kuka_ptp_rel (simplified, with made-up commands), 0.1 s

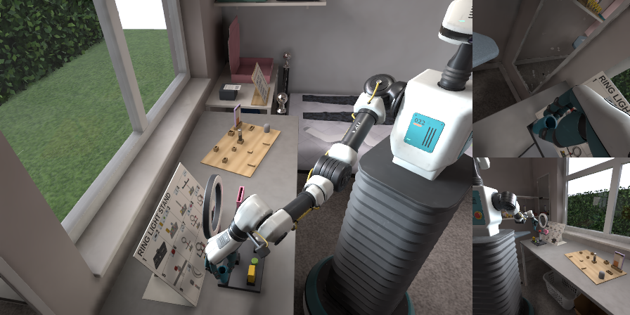R joints 57 -8 42 -21 -66 29, 712 -186 211, 0 0 -100, 94 -35 0, 20, tips 17 30 127, 23 65 129, 3 64 129, -10 40 66, -22 40 59. Torso joints 451. Base. Camera 957 217 1002, -48 -61 -63, -76 64 -4

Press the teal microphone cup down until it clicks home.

PTP_REL {A1 0.20, A2 0.00, A3 0.22, A4 0.08, A5 -0.39, A6 -0.15}
GRIP(5.0)
